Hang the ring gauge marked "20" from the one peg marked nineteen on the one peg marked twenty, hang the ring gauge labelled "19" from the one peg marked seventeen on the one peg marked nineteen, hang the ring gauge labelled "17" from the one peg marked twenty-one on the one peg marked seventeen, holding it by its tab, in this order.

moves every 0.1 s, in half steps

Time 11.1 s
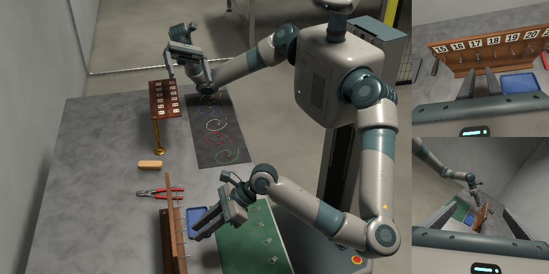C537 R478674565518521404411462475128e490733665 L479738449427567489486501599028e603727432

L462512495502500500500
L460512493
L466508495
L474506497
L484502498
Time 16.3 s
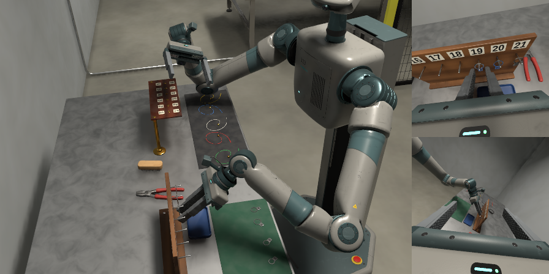C537 R478674565518521404411462475128e490733665 L467741470427567490486500599028e584734443

L514494502
L526494505
L540490505
L548490511
L545486527
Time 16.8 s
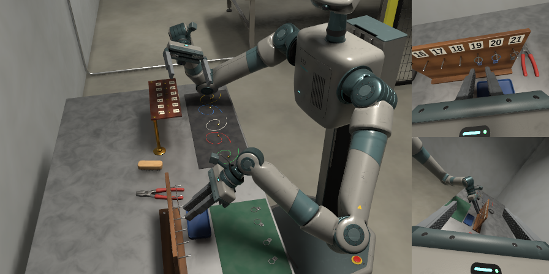C537 R478674565518521404411462475128e490733665 L473739472427567490486500599028e587734442

L535486549498500500500
L517488570
L502490586
L492490592
L490490584
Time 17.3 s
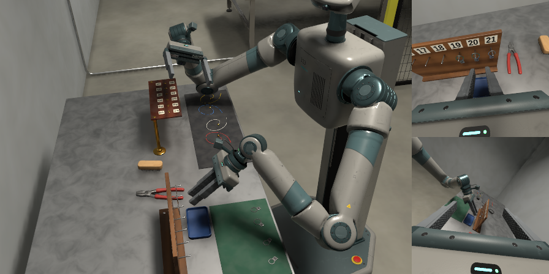C537 R478674565518521404411462475128e490733665 L475737487426567489486500599028e581737447

L489492566
L487498544
L490498524
hold
hold
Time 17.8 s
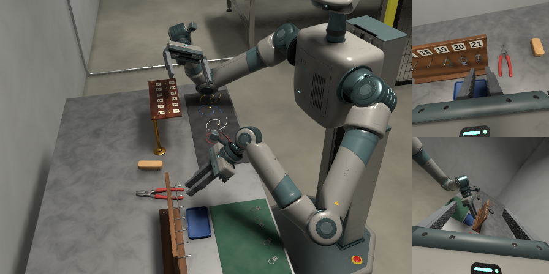C537 R478674565518521404411462475128e490733665 L473737495427567489485501599028e573738453

hold
L490504498
L476510498502500500500
L464514495
L462512495
L466508495
